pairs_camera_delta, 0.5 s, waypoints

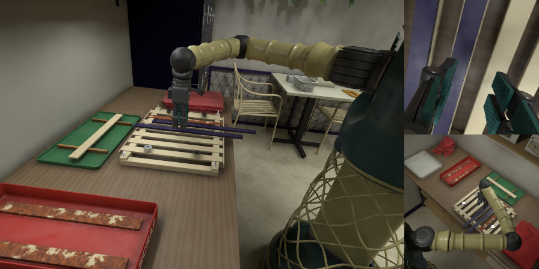R -85 -51 836, -9 87 49, -9 48 -87, 45. Base. Camera 457, 8 -87 -49

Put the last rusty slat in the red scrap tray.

position x=+8 y=-52 z=+118 rotation rx=+0.3 ry=+0.2 rz=-0.3 | base forward=+0 left=+0 turn_left=+0.0
